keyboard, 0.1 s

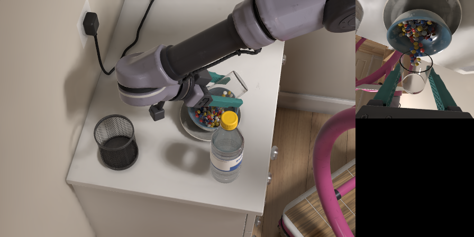R 72 985 661, 69 65 31, -40 -1 92, 53. Camera 1933, -3 86 52, 100 4 0

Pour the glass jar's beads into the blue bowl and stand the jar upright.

> d1 r1 x10
